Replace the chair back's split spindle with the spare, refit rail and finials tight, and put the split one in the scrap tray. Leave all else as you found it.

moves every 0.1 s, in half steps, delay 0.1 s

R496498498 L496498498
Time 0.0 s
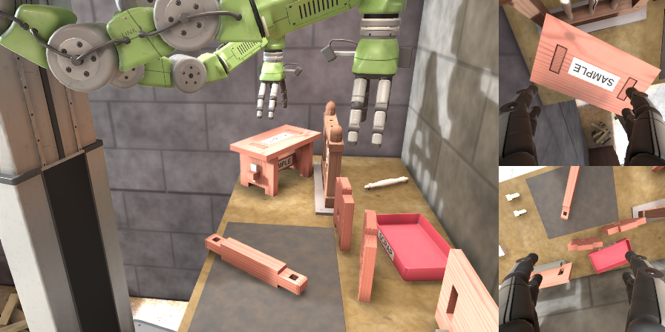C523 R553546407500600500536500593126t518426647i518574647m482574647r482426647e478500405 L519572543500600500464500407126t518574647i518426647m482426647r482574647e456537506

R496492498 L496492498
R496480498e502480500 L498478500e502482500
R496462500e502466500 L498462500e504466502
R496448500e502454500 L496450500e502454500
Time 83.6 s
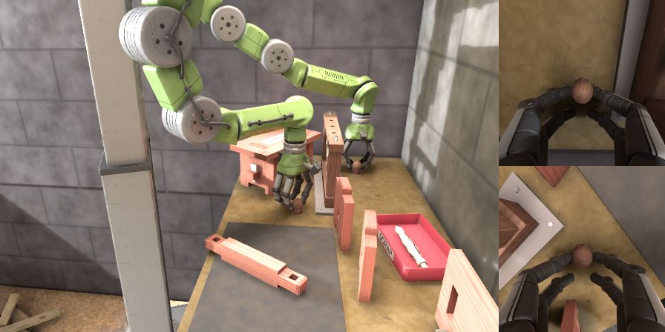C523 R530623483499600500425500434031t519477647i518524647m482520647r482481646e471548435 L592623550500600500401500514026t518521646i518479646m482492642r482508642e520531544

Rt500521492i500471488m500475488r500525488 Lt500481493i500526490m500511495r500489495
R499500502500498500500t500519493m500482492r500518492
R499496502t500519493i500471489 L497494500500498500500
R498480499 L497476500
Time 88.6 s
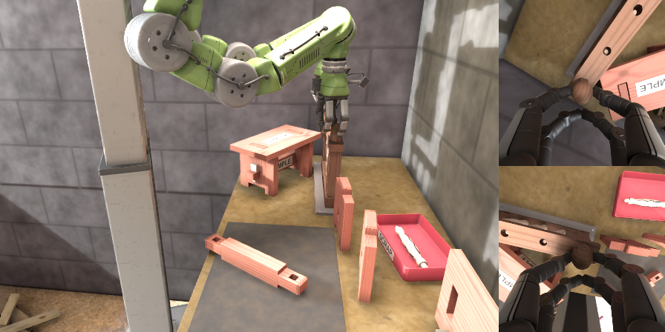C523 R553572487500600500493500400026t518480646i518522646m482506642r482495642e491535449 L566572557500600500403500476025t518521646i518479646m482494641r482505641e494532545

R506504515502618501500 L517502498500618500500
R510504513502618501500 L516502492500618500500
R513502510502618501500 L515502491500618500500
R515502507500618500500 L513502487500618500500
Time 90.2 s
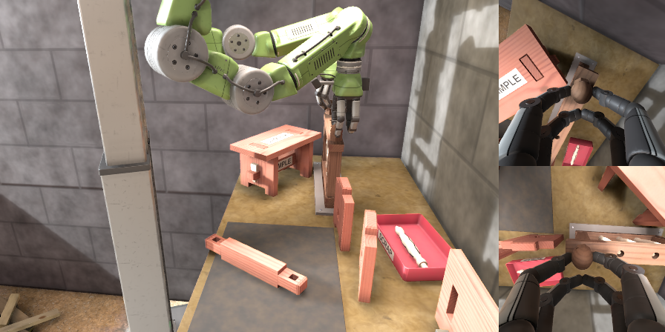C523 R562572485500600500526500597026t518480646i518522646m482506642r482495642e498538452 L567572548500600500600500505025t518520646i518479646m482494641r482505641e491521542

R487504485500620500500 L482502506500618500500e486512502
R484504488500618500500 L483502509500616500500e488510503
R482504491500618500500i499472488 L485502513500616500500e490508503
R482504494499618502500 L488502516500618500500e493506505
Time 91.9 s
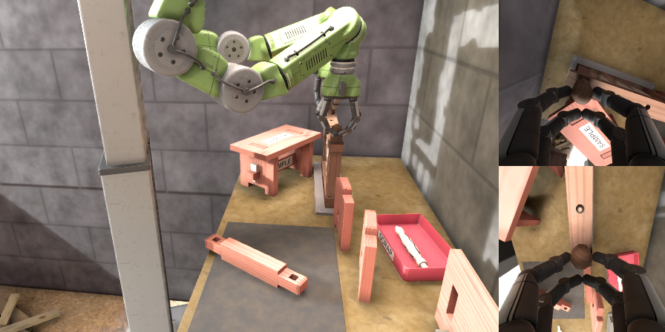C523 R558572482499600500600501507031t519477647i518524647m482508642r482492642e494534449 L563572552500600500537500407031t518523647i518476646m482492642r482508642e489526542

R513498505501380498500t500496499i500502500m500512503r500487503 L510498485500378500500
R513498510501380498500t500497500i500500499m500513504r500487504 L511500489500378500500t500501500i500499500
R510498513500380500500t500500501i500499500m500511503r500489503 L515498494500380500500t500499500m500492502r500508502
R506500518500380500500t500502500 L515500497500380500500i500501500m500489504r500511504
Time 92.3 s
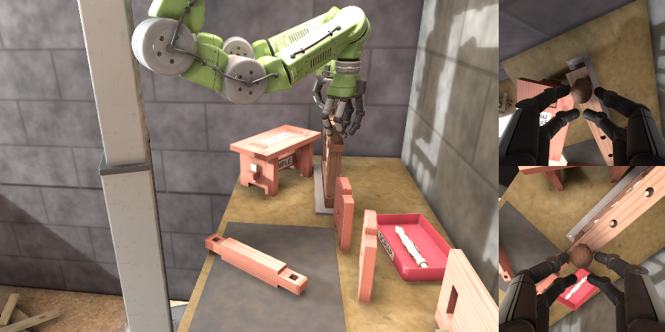C523 R561572483500600500560500580037t519473646i518526646m482519645r482481645e495530450 L566572549500600500595500468035t518526646i518474647m482489642r482510642e492530542

R501500518500380500500m500504501r500496501e508494506 L516498502500380500500m500488504r500512504e522506502
R498498519501380498500 L515498504500380500500r500509503e519502502
R495498516501380498500e501500506 L514498508501380498500m500495501e518500504
R490498515500380500500 L511498511501380498500t500501501m500497501e516500505
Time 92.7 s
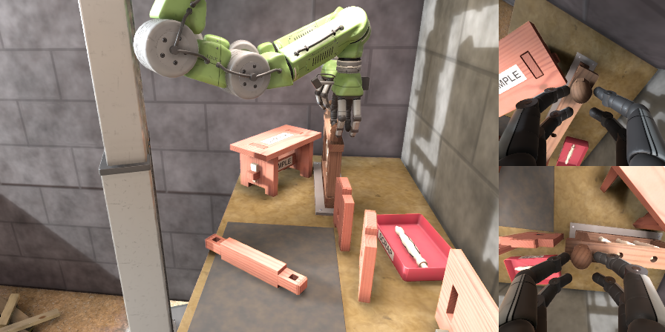C523 R562572487500600500479500598034t519475646i518525647m482524647r482476647e496529451 L570572549500600500586500551034t518524646i518475647m482478646r482522646e496531542

R487500513500380500500 L507500513500380500500r500502500e515502507
R486498512500380500500e496486499 L506498515500380500500e512500507
R481500508500380500500 L502500517500380500500r500501500e508502506
R481498505500380500500e494492498 L499498517500380500500e505502507
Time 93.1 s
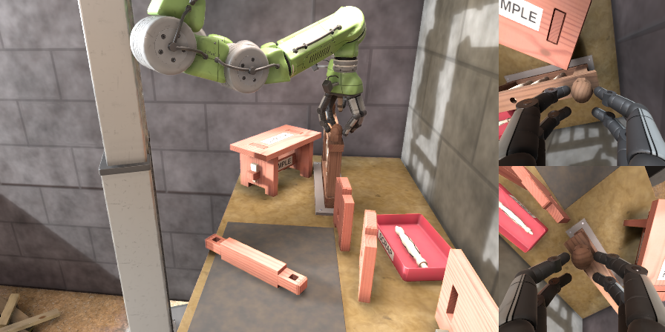C523 R560572490500600500412500548034t519475646i518525647m482525647r482476647e495526451 L571572552500600500518500598035t518526647i518475647m482475647r482525646e498532544

R479500501501380498500e496500499 L494498518500380500500e499500507
R478500498501380498500e492510497 L489500517500378500500e496500505
R481498492500380500500e492508497 L487498513500380500500e493498505
R483500489500380500500e497506498 L484500510500380500500e490500503
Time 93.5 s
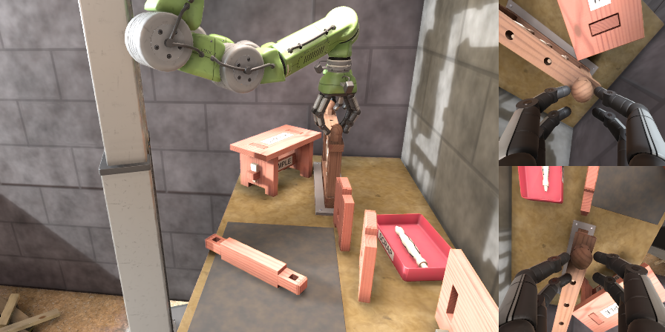C523 R556572490500600500407500465034t519475646i518525647m482525647r482476647e492526450 L571572556500600500437500577035t518526647i518475647m482475647r482525646e497532545

R484500488500380500500e492528497 L481498508500380500500e486498502
R487500485500380500500e494530495 L481498505500380500500e487498500
R491498483500380500500e494518495 L480498500502380501500e486496499
R495498484500386500500e497504495 L481498498502388501500e487496497
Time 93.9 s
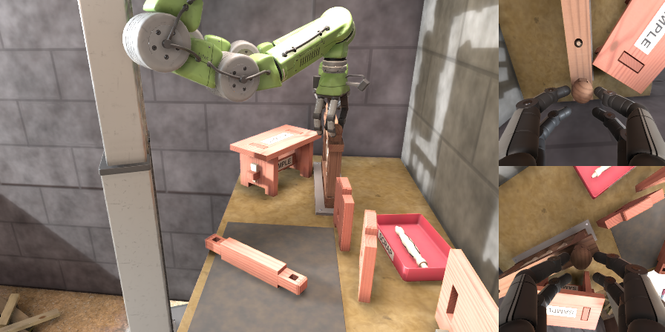C523 R554572488500600500465500406034t519475646i518525647m482525647r482476647e490531449 L567572558500600500400500503035t518526647i518475647m482475647r482525646e494531545

R497500488500426500500e497502498 L487500497500426500500
R498500493500470500500e500502500
R498498499
hold
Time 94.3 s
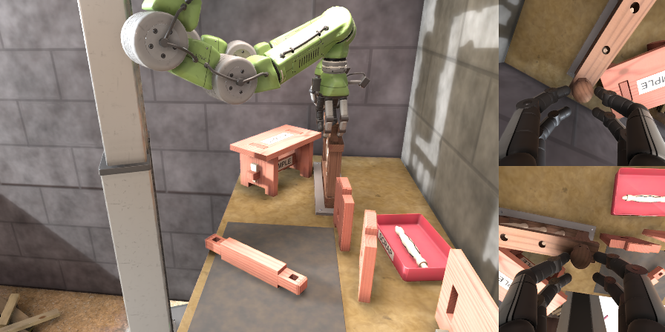C523 R553572486500600500509500400034t519475646i518525647m482525647r482476647e489531448 L565572557500600500408500461035t518526647i518475647m482475647r482525646e493532545

L498500499500500500500
hold
Rt500505500i500495500m500495500r500505500 Lt500494499i500505500m500505500r500496500
R497498500500502500500 L497498498500502500500
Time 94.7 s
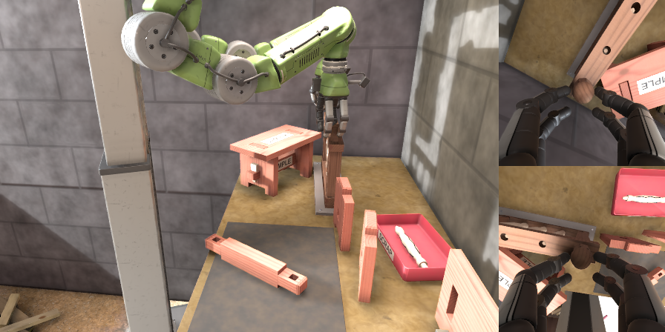C523 R553572486500600500508500400034t519475646i518525647m482525647r482476647e490531448 L566572557500600500408500461034t518525647i518475647m482475647r482525646e493532545

R497498500500504500500i500495500m500495500r500505500 L498498499500504500500t500497500i500505500m500505500r500496500
Rt500501500i500498500m500499500r500501500 Lt500501500i500501500m500505500r500496500
R498500499500502500500t500508497i500488496m500490496r500510496 L499498502500502500500t500499500m500501500r500499500
R498500499500504500500t500515494i500479491m500481492r500519492 L497498500500502500500t500491497i500510497m500509497r500491497
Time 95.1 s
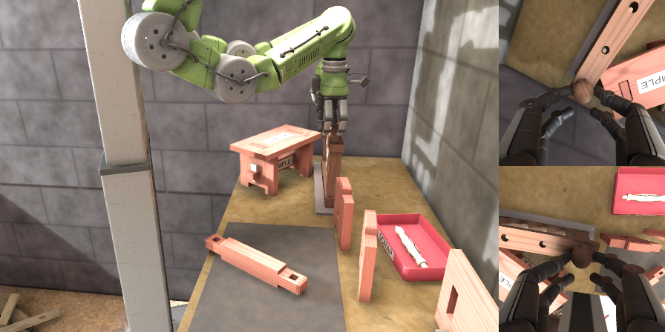C523 R553572486500600500507500400030t519477647i518523647m482520647r482480647e490531448 L566572557500600500407500463030t518524647i518478647m482481647r482520646e493532545

R499500504500530500500t500519492i500472488m500476489r500524489 L501498498500528500500t500483494i500520492m500518492r500482493
R500498510500574500500i500474489m500483492r500517492 L510498500500574500500t500479492i500527489m500524489r500476490
R503498515500606500500t500520493i500473489m500489495r500511495e513512510 L516498500500608500500m500518491r500483492
R506498515500620500500e514504511 L517498498498620499500t500480493i500528489m500512495r500488495
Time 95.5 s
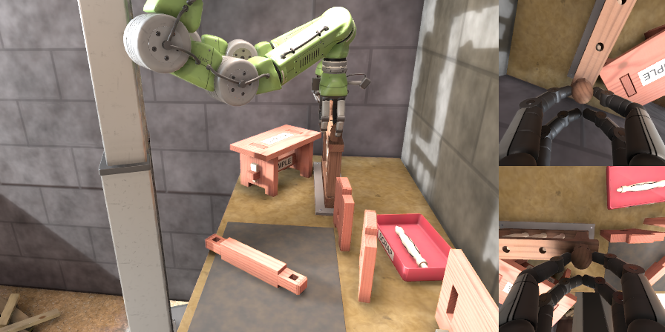C523 R553572487499600500473500404026t518479646i518521646m482506641r482494641e491533449 L567572557499600500400499496026t518522646i518479646m482495641r482506641e494529545

R510498513500622500500t500519493e513498510 L515498494498622499500t500480492m500511495e506484502
R511498511500622500500 L513498490500622497500
R514498508498622499500 L511498486501622498500
R515498504498622499500 L508498483500622500500
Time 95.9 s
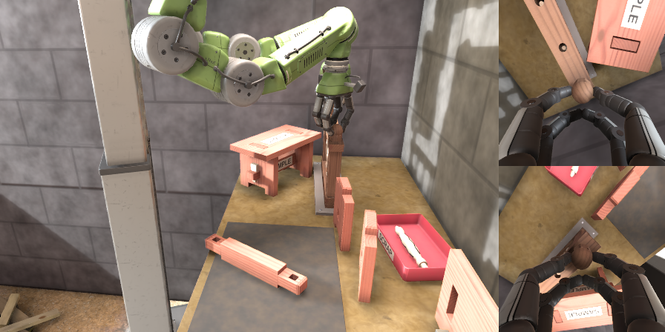C523 R556572490500600500409500458026t518479646i518521646m482506641r482494641e495535452 L570572556500600500432500573026t518521646i518479647m482495641r482506642e496526544

R516498500500622500500 L504498482500622500500
R515498497500622500500 L502498481500622500500
R515498491500622500500 L498498480500622500500
R513498490500622500500 L494498482500622500500
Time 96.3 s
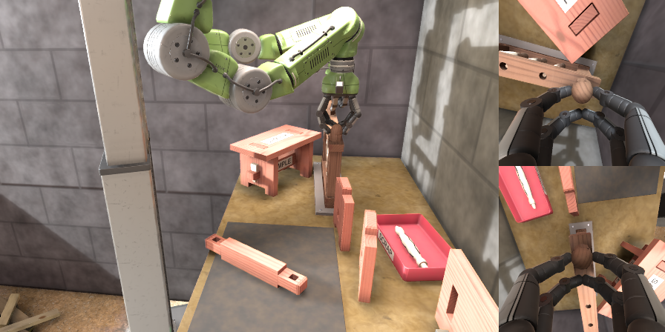C523 R560572490500600500410500543026t518479646i518521646m482506641r482494641e498537453 L571572552500600500512500599026t518521646i518479647m482495641r482506642e495522543

R510498487500622500500 L490498484500622500500
R508498483500622500500 L485498486500622500500
R504498482500622500500 L483498489498622499500e487502497
R499498482498622499500 L481498492498622499500e487512497
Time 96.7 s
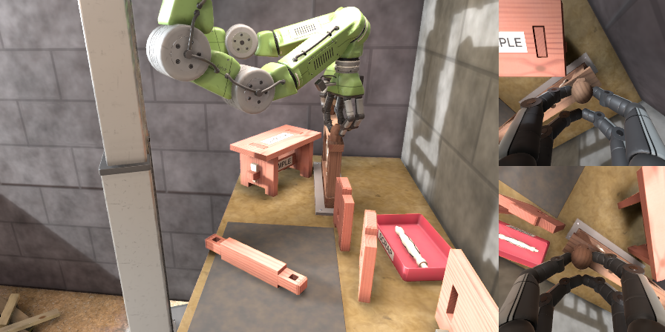C523 R562572487500600500474500597026t518479646i518522646m482506641r482494641e499538453 L569572549500600500584500555026t518521646i518479647m482495641r482506642e493520542

R496498482500622500500 L481498495500622500500e488514499
R491498483500622500500 L480498500500622500500e488510499
R490498484500622500500 L481498505500622500500e487510500
R485498486500622500500 L483498509500622500500e489508501
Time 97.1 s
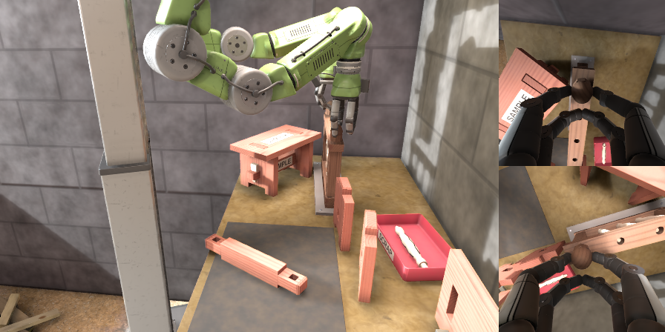C523 R561572484500600500557500582026t518479646i518522646m482506641r482494641e497538451 L566572549500600500596500471026t518521646i518479647m482495641r482506642e489522542

R483498489500622500500 L484498510500622500500e490508503
R482498494500622500500 L487498513500622500500e493506505
R480498497500622500500 L490498515500622500500e496498505
R479498501500622500500 L494498518500622500500e498496506
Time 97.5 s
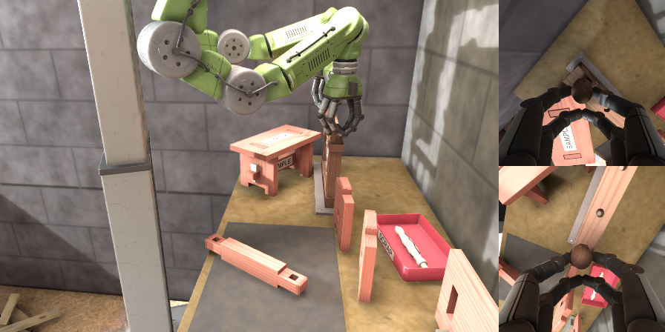C523 R558572482500600500600500509026t518479647i518521646m482506641r482494641e493537449 L563572551500600500540500408026t518521646i518479647m482495641r482506642e488523542

R485498503500596500500 L497498513498596499500e501496506
R492498501500550500500 L499498507498550499500
hold
L498498499500502500500
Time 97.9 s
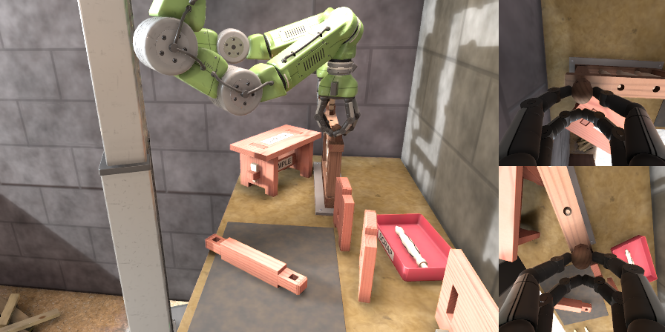C523 R556572482500600499590500456026t518479646i518521646m482506641r482494641e492537449 L563572554500600499487499401026t518521646i518479647m482495641r482506642e487523543

L498498499
R498498499 Lt500483494i500524490m500508496r500492496
hold
Li500526489m500509496r500491496
Lt500482493
R501496498
hold
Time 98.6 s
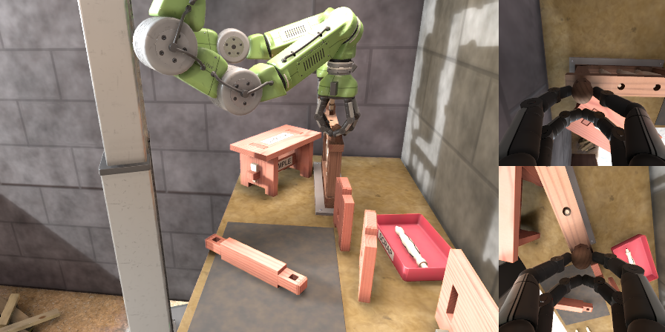C523 R556572482499600499590500457026t518479647i518521646m482506641r482494641e492537449 L563572554500600500486500401026t518521647i518479647m482495642r482506642e487523543

hold
Rt500515494i499479492m500492496r500508496 Lt500486496i500520493m500507497r500493497
R501498498501492498500t500505498i500493498m500497499r500503499 L500498497500490500500t500495499i500507498m500502499r500498499
R507498498501450498500t500499500i500501500m500501500r500499500 L499498492500450500500t500501500i500499500m500499500r500501500
R514498495500406500500t500499500m500501500r500499500 L500498484501406498500t500501500m500499500r500501500
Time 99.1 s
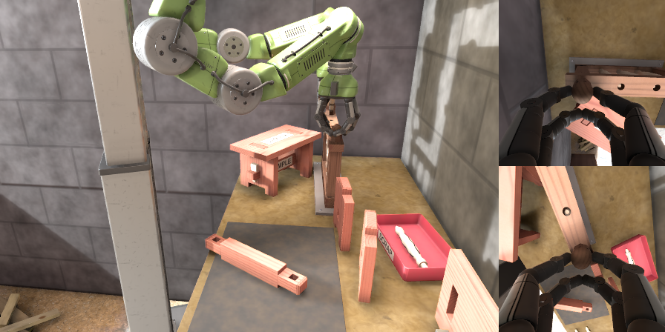C523 R556572482500600500592500462028t518478647i518522647m482506642r482494641e492537449 L563572553500600500493500400027t518522647i518479647m482494642r482507642e488523543

R517498498500384500500t500499500i500502500m500502500r500498500 L504500482501384498500t500502500i500499500m500498500r500502500
R517498501500380500500t500499500i500502500m500502500r500498500 L506500482500378500500t500502500i500498500m500498500r500502500
R513498505500378500500t500497500i500504500m500504500r500496500 L510498485499378502500t500504500i500496500m500493501r500507501
R513498510500378500500t500497499i500502500m500503500r500497500 L513498487500378500500t500502500m500487503r500512503
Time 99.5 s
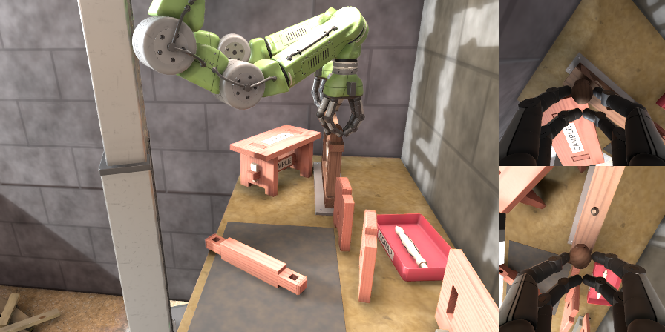C523 R560572482500600499591500541033t518475647i518524647m482509642r482492642e494532450 L564572550500600500568500427033t518525647i518476647m482492642r482509643e490528542

R510500513500378500500m500504501r500496501 L515498491500378500500t501500499i500499499m500486503r500513503
R508500516500378500500t500501500m500510503r500490503e509488507 L515498494500378500500m500489503r500510503
R502498517503378500500t500502500m500511504r500489504e509496507 L516498500500378500500m500493502r500506502e524510501
R499498517502378501500m500510504r500489504 L515500504500378500500e522506502
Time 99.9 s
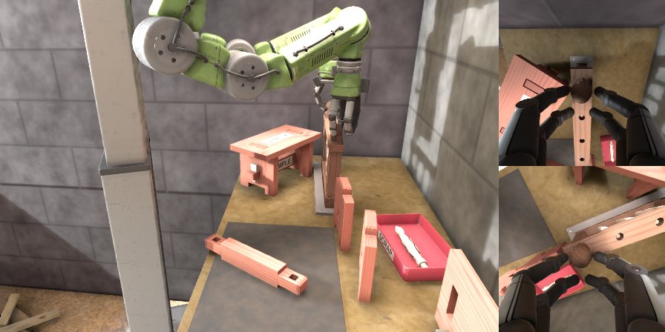C523 R562572485500600500516500599036t518474647i518525647m482518644r482483644e496530451 L568572548500600500599500516035t519525646i518475646m482478646r482523646e494532542

R496496518500378500500m500507502e503494505 L514498508500378500500r500502500e518500504
R492498517501378498500r500496501 L511498511500378500500m500498500e516500505
R486500515501378498500 L510498513500376500500m500499500r500501500e516502505
R485498513500378500500r500498500 L508498516500376500500e513500505
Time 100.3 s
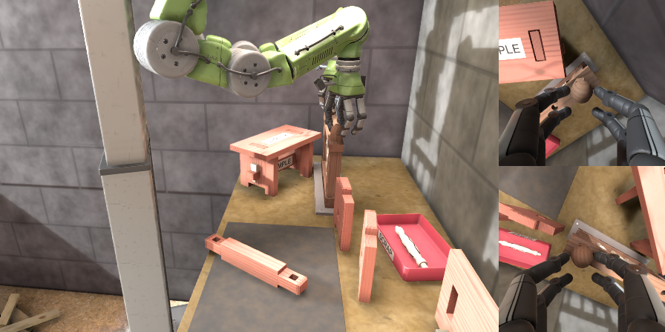C523 R562572489500600500443500582035t518474646i518525647m482524646r482476646e496527451 L571572550500600500561500580035t519525646i518475646m482475646r482525646e497532543

R483500509500378500500m500501500e497484500 L502500517500378500500e508502506
R479498507500378500500e497498500 L499498517500378500500e505502507
R479500501501378498500e496508499 L494500518502378501500e501504506
R480498497501378498500e494506498 L490496515502378501500e496498505
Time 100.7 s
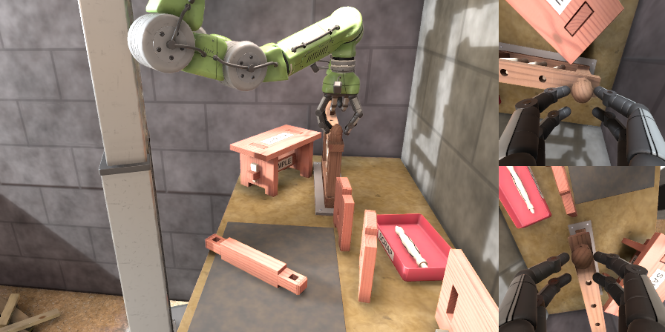C523 R558572491500600500400500509035t518474646i518525647m482525646r482475646e494525451 L571572554500600500477500597035t519525646i518475646m482475646r482525647e498532544

R481500492500378500500e492506497 L486498515500378500500e492498504
R480500490500378500500e495506496 L485498513501378498500e489500504
R483500486500378500500e495508496 L483500509500378500500e486498502
R487498485500378500500e492528494 L482498504500378500500e484496500
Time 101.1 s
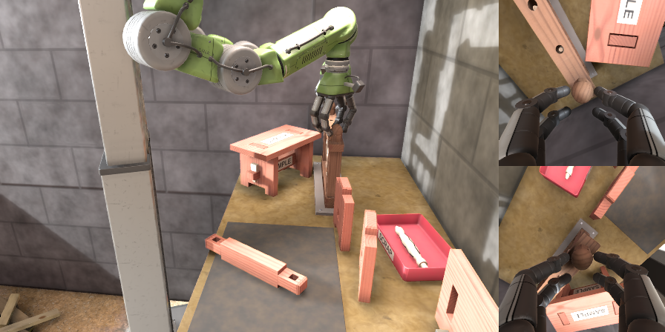C523 R555572489500600500429500430035t518474646i518525647m482525646r482475646e491527449 L569572557500600500411500545035t519525646i518475646m482475646r482525647e496532545

R491498483500378500500e495528496 L480500500500378500500e486498499
R495500484500384500500e498518496 L480500497502386501500e484500498
R497498488500426500500e500504497 L487498497500426500500e491496498
R497500495500470500500 L494498498500470500500e496498499
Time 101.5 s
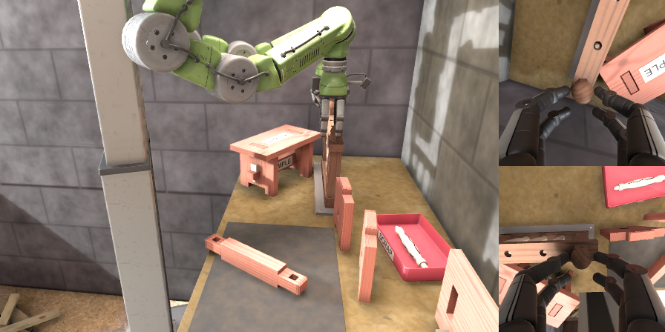C523 R553572486500600500503500400035t518474646i518525647m482525646r482475646e490531448 L566572557500600500406500466035t519525646i518475646m482475646r482525647e493532545

hold
hold
hold
hold
R498498499500502500500t500505500i500495500m500496500r500504500 L498498499500502500500t500496500i500504500m500504500r500495500
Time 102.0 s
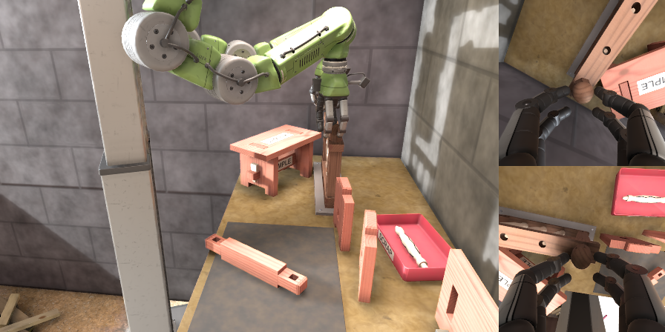C523 R553572486500600500509500400035t518474646i518525647m482525646r482475646e490531448 L565572557500600500408500461035t519525646i518475646m482475646r482525647e492532545

hold
R498498499500502500500i500495500m500496500r500504500 L497498500500502500500i500504500m500504500r500495500
R497500500500504500500t500499500i500499500m500496500r500504500 L497500500500504500500t500502500i500504500m500504500r500495500
Rm500496500r500504500 Lt500499500i500501500m500502500r500499500
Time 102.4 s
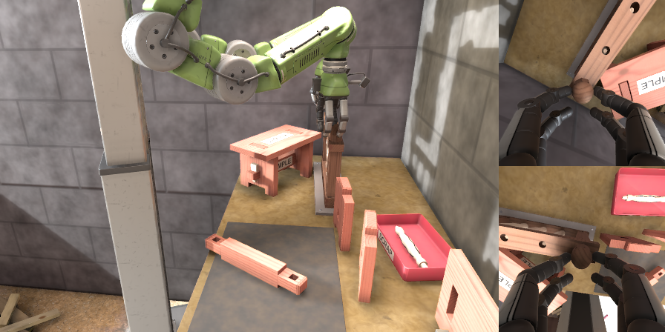C523 R553572486500600500507500400030t518477647i518523647m482521646r482479646e490531448 L565572557500600500408500462030t519523647i518477646m482479646r482520647e493531545

R499500502500510500500t500505499i500493498m500496499r500504499 L500500500500510500500t500493498i500510497m500509497r500491497
R499498507500550500500t500513496i500483494m500487495r500513495 L507498501500550500500t500485495i500519493m500518493r500482492
R500498513500594500500t500519493i500474489m500479490r500521490 L512498501500594500500t500481493i500526489m500523490r500476489
R505498516501618498500t500520492i500472488m500479490r500521490e514510511 L516498500498618499500
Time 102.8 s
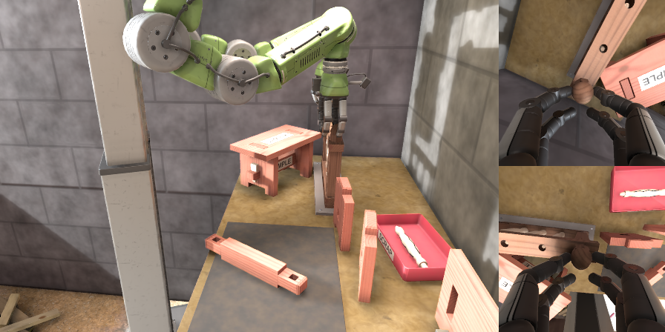C523 R553572487499600500483500401028t518478647i518522647m482513644r482487644e491533449 L566572557499600500401499485027t519522646i518479646m482491642r482508642e494530545

R508498516501620498500t500520492i500472488m500486494r500514494e513498510 L516496495498620499500t500480493i500526489m500512495r500488495e506486502
R510498513500622500500i500471488m500490496 L515496491501622498500i500526489e511478499
R513496510500622500500 L513496490501622498500e510474497
R515496507500622500500 L511496486500622500500e505472497
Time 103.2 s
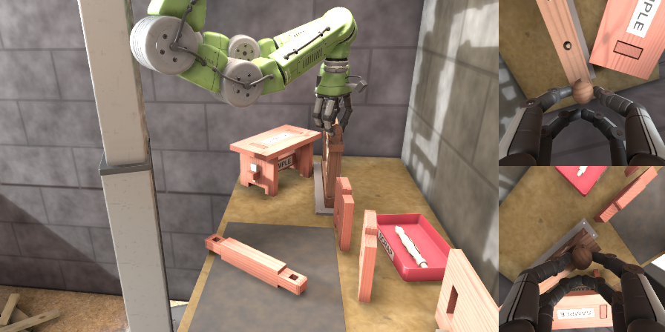C523 R556572490499600500414500449026t518479646i518521646m482506641r482494641e494535451 L570572556500600501425499566026t519521646i518480646m482494642r482505642e495525544

R518498504498622499500 L508496483498622499500e505476497
R517498498498622499500 L504496482498622499500
R516496495500622500500 L499496482500620500500
R515498491500622500500 L496498482500622500500
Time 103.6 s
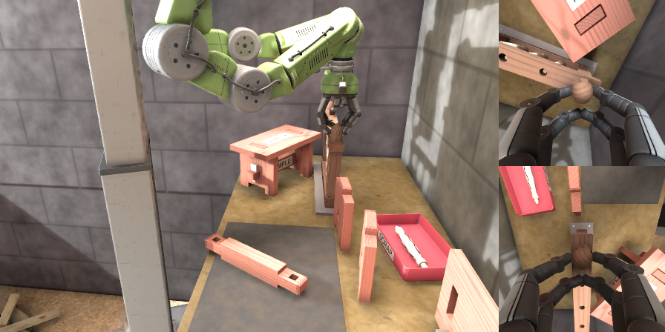C523 R559572490500600500405500533026t518479646i518521647m482506641r482495641e498538453 L571572553500600500501500600026t519521646i518479646m482494642r482505642e495521543

R514498488500622500500 L492498481500622500500
R511496486498622499500 L488496483500622500500e491492495
R508496483498622499500 L485498486500622500500e491504495
R504498482498622499500 L483498489499622502500e490510497
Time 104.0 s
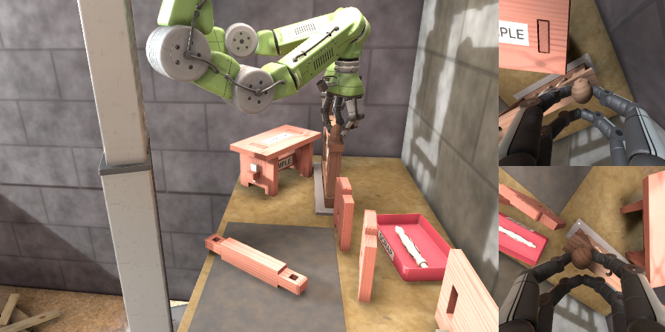C523 R562572488500600500464500593026t518479646i518521647m482506641r482495641e499538453 L570572550500600500577499564026t519521646i518479646m482494642r482505642e493520542

R499496482500622500500 L482496494499622502500e488512499
R496498482500622500500 L481498498500622500500e487512500
R492498481500622500500 L480498502500622500500e484512500
R488496483498622499500 L481498505500622500500e489510501
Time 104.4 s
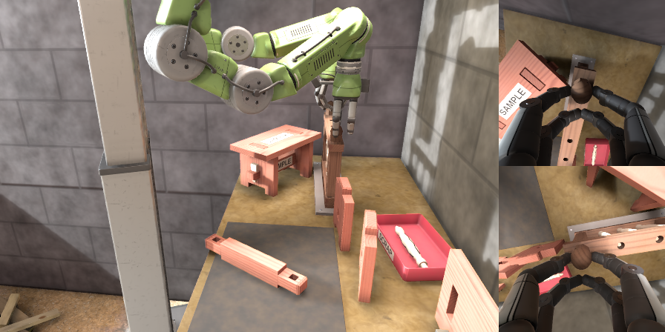C523 R562572484500600500548500588026t518479646i518520647m482506641r482495641e497538451 L566573549500600500598500482026t519520646i518479646m482494642r482505642e490522542

R485498486498622499500 L483498509500622500500t499482493i501528488e490508503
R483498489500622500500 L485498513500624500500e492504504
R482498494500622500500 L488498516500622500500e495504503
R481498498500622500500 L492498517500622500500e498496506
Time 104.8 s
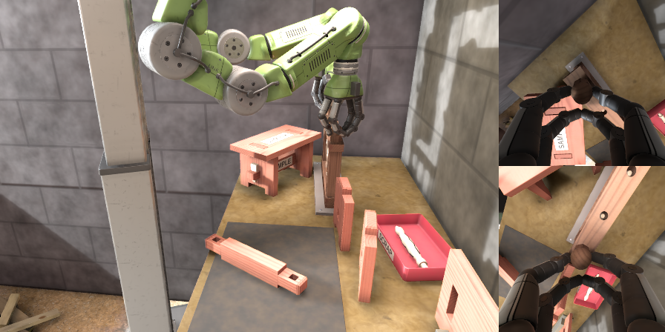C523 R559572482500600500598500520026t518479646i518521647m482506641r482495641e494538450 L563573551500600500550500413026t519521647i518479646m482494642r482505642e488524542

R482498501500614500500 L495498516500614500500e501496506
R487498500500574500500 L497498510500574500500e502500504
hold
hold
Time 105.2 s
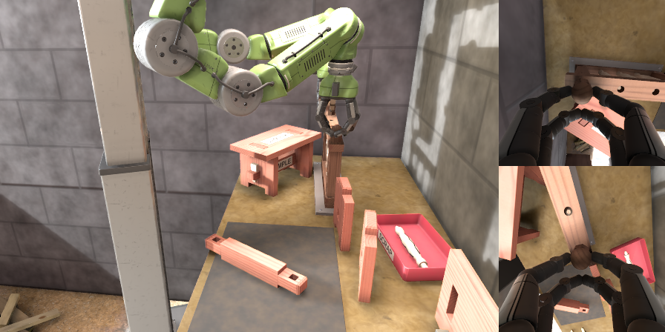C523 R556572482500600500590500456026t518478646i518520647m482506641r482495641e492537449 L563573554500600499487499401026t518521647i518479646m482494642r482505642e488523543

L497498500501500498500
hold
hold
Rt500516495i500479492m500492497r500508497 Lt500486495i501521492m500509496r500491496
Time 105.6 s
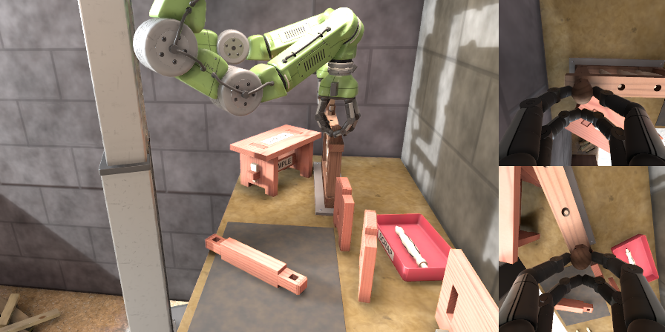C523 R556572482500600500590500456026t518478646i518520647m482506641r482495641e492537449 L563573554500600500486500401026t518521647i518479646m482494642r482505642e487524543

R498498499500490500500t500505499i500493498m500497499r500503499 L498498499500490500500t500495499i500507498m500503499r500497499
R505498497500448500500t500499500i500501500m500501500r500499500 L499498492500450500500t500501500i500499500m500499500r500501500
R511498496500406500500t500499500i500501500 L500498484500406500500t500501500m500499500r500501500
R515498497500382500500t500498500i500501500m500502500r500498500 L502498481500382500500t500501500i500498500m500498500r500502500
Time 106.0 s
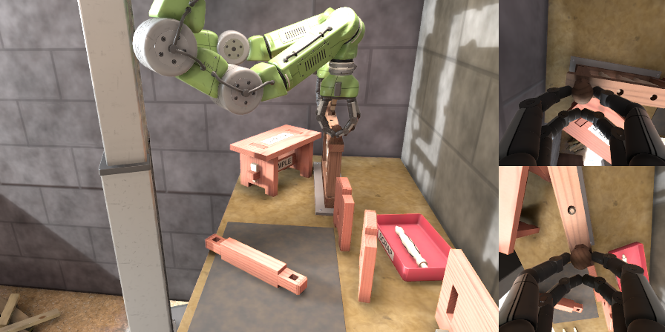C523 R557572482500600499599500488030t518476647i518522647m482507642r482493642e493536449 L563573552500600500520500402030t518523647i518477647m482492643r482507642e488525543

R516498502500378500500t500498500i500502500m500502500r500498500 L506498482500378500500t500502500i500498500m500498500r500502500
R515500507500378500500t500497499i500503499m500503500r500497500 L510498485500376500500t500504500i500496500m500493501r500507501
R513500510501378498500 L513500487500376500500m500488503r500513503
R510498513501378498500t500500499m500510502r500490502 L515500491500378500500t500501499i500498500m500487503r500514503
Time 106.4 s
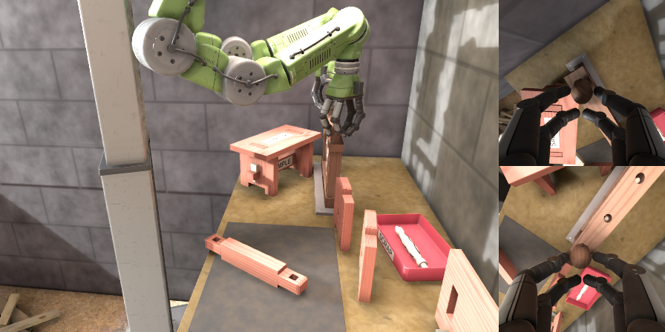C523 R561572483500600500573500568035t518473646i518525646m482510642r482490642e495532450 L565572549500600500588500453036t518526647i518474647m482486644r482512643e491530542

R506498515500376500500t500502500i500501500m500512503r500488503 L517498495500378500500i500501500m500490503r500511503
R504498518500376500500m500512504r500488504e511492509 L516498500500378500500t500498500m500494502r500507502e517508501
R501498518500378500500m500508503r500492503e509498507 L515498504500378500500t500499500m500496501e520502503
R496498518500378500500m500505502r500495502 L514498508500378500500e520502503
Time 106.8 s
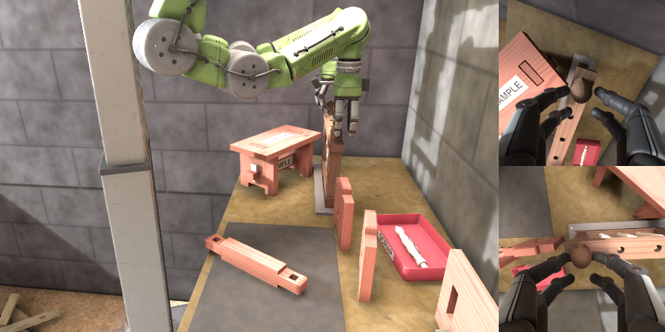C523 R562572487500600500494500600035t518475646i518526646m482522646r482478646e496529451 L569573549500600500593500537035t518525647i518475647m482476647r482524646e495532542

R492498517500378500500 L513498510500378500500e519502505
R486498515500378500500 L510498513500378500500r500501500e515502507
R483500512500378500500r500499500e496486499 L506498515500376500500e512502507
R483500509500378500500e497500500 L502498517500376500500e507502508
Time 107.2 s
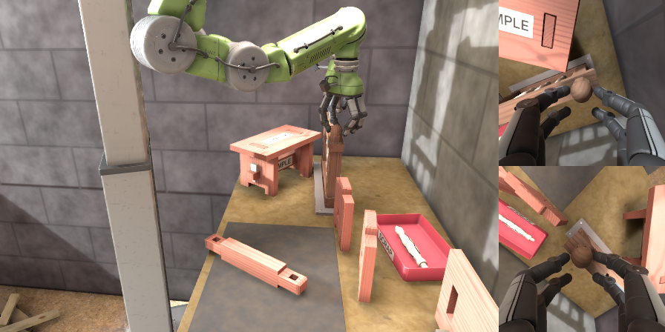C523 R560572490500600500419500559034t518475646i518526646m482524646r482476647e495525451 L571572552500600500531500595034t518525646i518475647m482475647r482524647e498532543

R481498505501378498500r500499500e499508502 L498500519500378500500e504500508
R480498502503378500500 L495498519500378500500e499500507
R478498498500378500500e491494495 L490498515500378500500e496500505
R479498494500378500500e494500498 L487498513501378498500e492500504
